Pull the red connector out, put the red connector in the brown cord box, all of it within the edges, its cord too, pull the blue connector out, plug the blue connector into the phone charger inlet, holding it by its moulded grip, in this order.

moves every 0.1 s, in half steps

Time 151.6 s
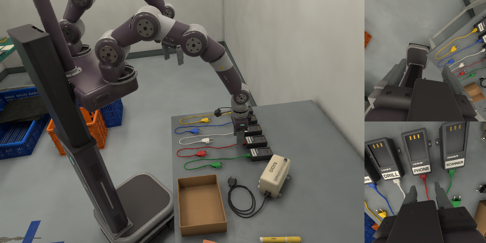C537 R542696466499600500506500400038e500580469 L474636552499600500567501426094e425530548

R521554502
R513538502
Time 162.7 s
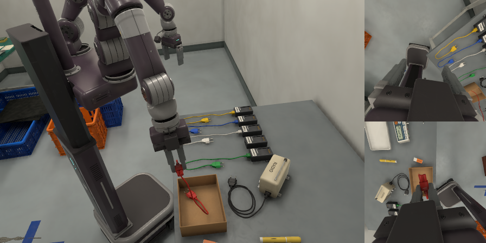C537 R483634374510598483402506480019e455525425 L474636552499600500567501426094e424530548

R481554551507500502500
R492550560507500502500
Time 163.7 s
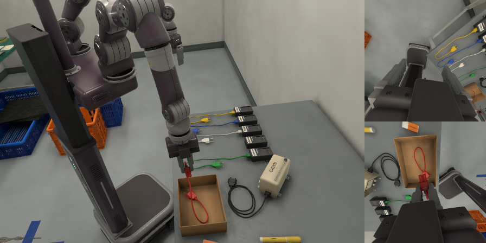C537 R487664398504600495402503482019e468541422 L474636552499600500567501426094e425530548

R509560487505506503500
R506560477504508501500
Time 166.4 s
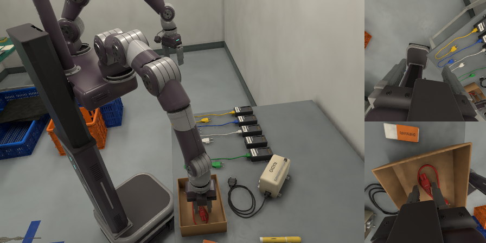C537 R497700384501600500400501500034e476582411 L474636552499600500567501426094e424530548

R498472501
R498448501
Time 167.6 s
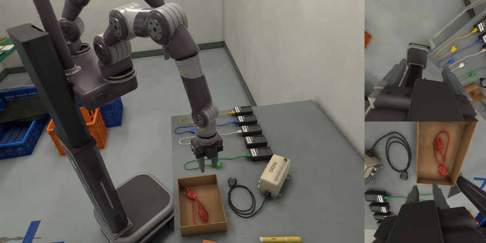C537 R505673410500600499407499464037e484552428 L474636552499600500567501426094e424530548

R523506587502464499500
R523506589502464499500
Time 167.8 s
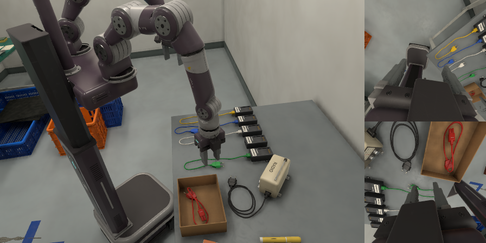C537 R508674420499600500412499452040e488552434 L474636552499600500567501426094e424530548

R523506589500462500500
R523506589500462500500
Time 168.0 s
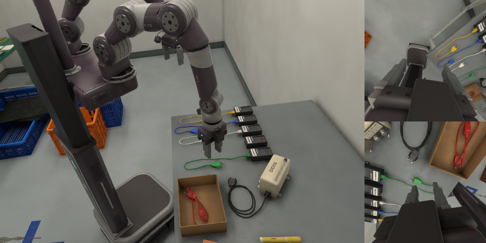C537 R511675429499600499420499440040e492552441 L474636552499600500567501426094e424530548

R525506587502464499500
R525506587502466499504
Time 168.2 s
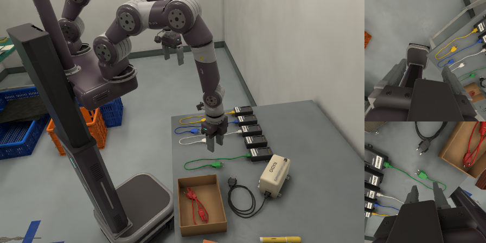C537 R514675436499600499427498432040e495552447 L474636552499600500567501426094e424530548

R523506589502464499500
R523506589502464499500
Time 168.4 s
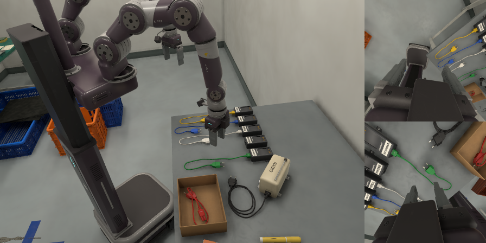C537 R517676446499600499436499423044e497553455 L474636552499600500567501426094e424530548

R525506587501464498500
R525506587501464498500
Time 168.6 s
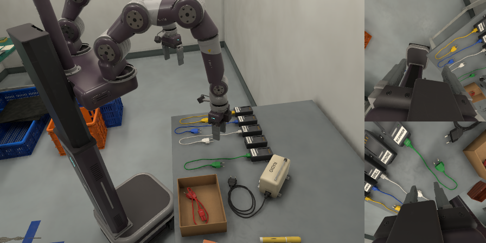C537 R521677458500600499450499413044e499554462 L474636552499600500567501426094e424530548

R523506589502464499500
R524510591502464499504
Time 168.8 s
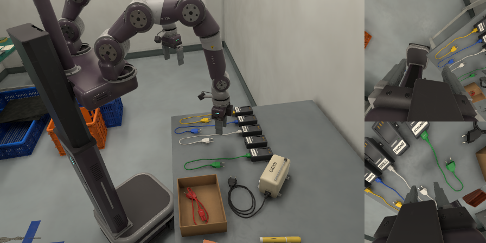C537 R524678467500600499462499407044e501555469 L474636552499600500567501426094e424530548

R527512594502464499500
R527516596502464499500
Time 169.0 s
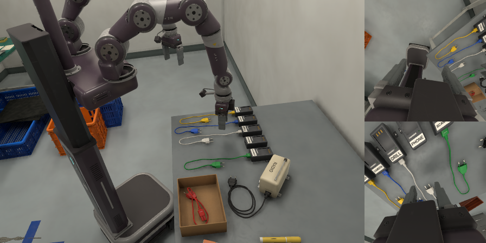C537 R526679475500600499472499404048e502557477 L474636552499600500567501426094e424530548

R527520596502466499500
R527522594502470499500
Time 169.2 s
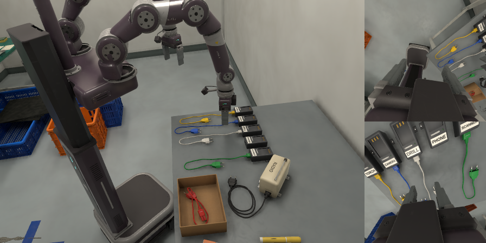C537 R530682488499600499488499401048e502561484 L474636552499600500567501426094e424530548

R523522587502474499500
R518520570502480499500
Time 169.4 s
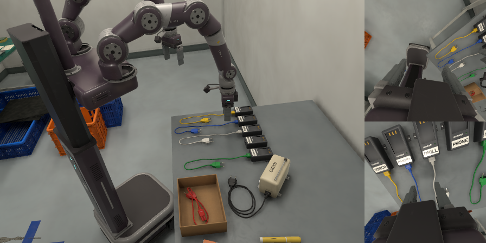C537 R533685497499600499498499400048e503565491 L474636552499600500567501426094e424530548

R512514549501486498500
R506506527501492498500
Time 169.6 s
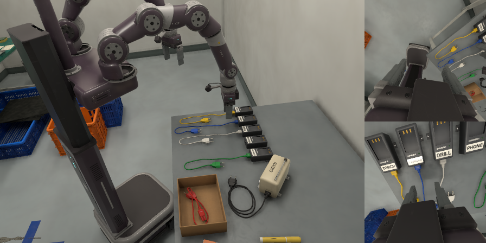C537 R535686503500600499503499400048e502568494 L474636552499600500567501426094e424530548

R503502512502496499500
R500500506
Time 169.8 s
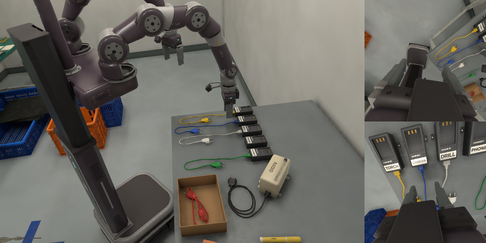C537 R535687504500600499505499400048e502569495 L474636552499600500567501426094e424530548

hold
hold
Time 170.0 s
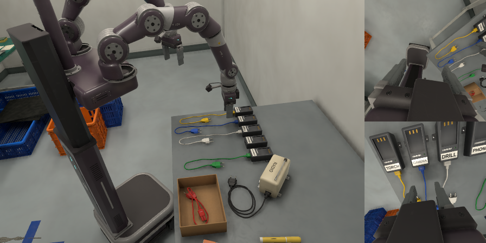C537 R536687505500600499505500400048e502569495 L474636552499600500567501426094e424530548

hold
R507514502
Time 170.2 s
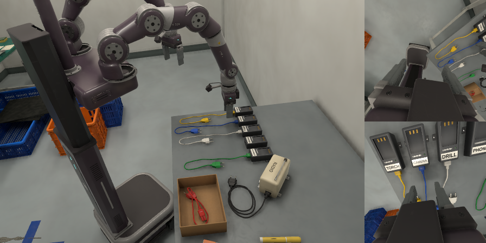C537 R536687505500600500505500400048e502569495 L474636552499600500567501426094e424530548

R516534504
R524552506501498498500
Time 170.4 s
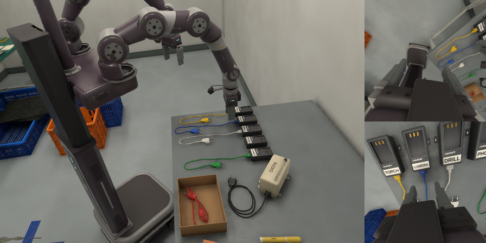C537 R538692505500600500505500400048e503574495 L474636552499600500567501426094e424530548

R529562508501498498490
R523556506
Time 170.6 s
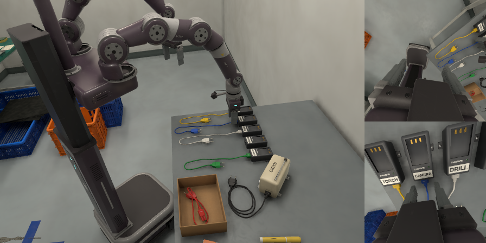C537 R542699506499600500506500400038e504583495 L474636552499600500567501426094e424530548

R513540502
R504520501
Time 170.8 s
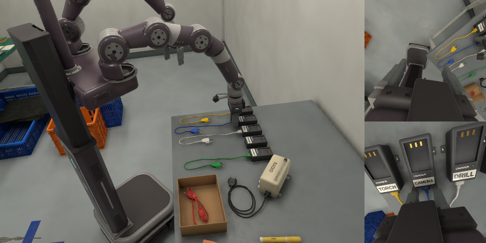C537 R543703506500600500506500400038e504589495 L474636552499600500567501426094e424530548

hold
hold
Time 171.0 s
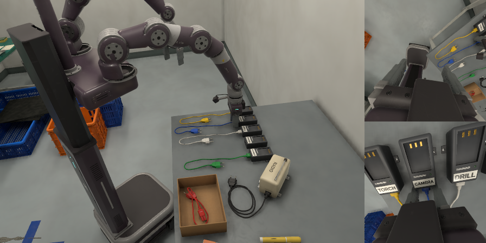C537 R543704506500600500506500400038e504590495 L474636552499600500567501426094e424530548

R498498501501500498492
R500498500
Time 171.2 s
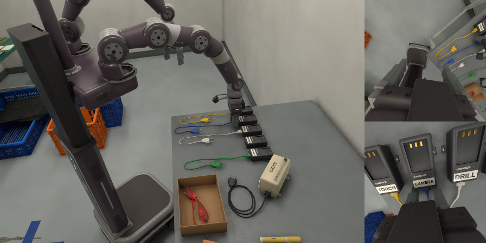C537 R543704506501600500506500400030e504590495 L474636552499600500567501426094e424530548

R500498500500500500500
hold
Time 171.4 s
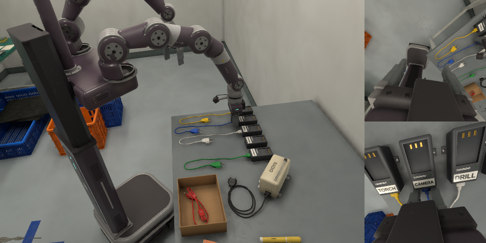C537 R543704506501600500506500400030e504590495 L474636552499600500567501426094e424530548

hold
hold
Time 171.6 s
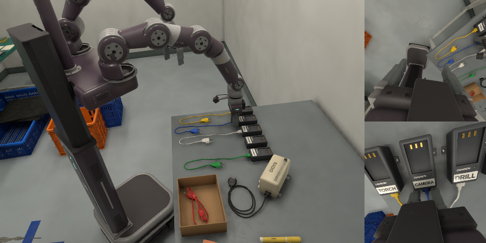C537 R543704506501600500506500400030e504590495 L474636552499600500567501426094e424530548

R498498499500500500470
hold
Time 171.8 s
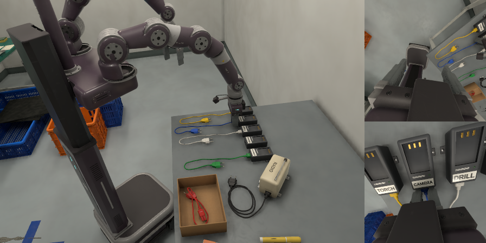C537 R543704506500600500506500400019e504590495 L474636552499600500567501426094e424530548

hold
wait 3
R492498500
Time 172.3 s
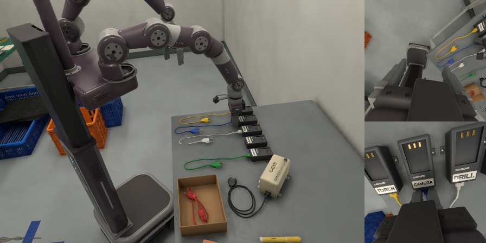C537 R543704506500600500506500400019e504590495 L474636552499600500567501426094e424530548

R485496498
R479496498
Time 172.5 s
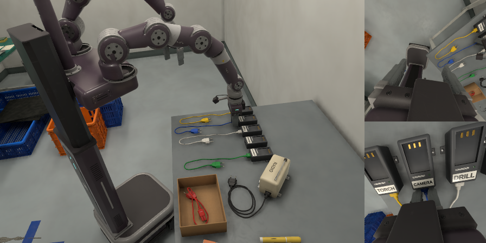C537 R543704506501600500506500400019e504589495 L474636552499600500567501426094e424530548

R474496497
R466496497
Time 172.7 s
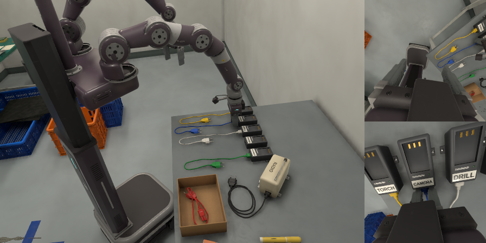C537 R543704506502600501506501400019e504588495 L475636552499600500567501426094e424530548

R460496497
R457498496
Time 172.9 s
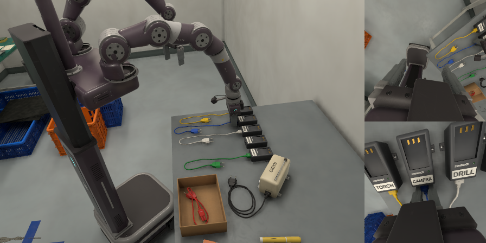C537 R541704506502600501506501400019e504586495 L474636552499600500567501426094e424530548

R464498498
R484498501
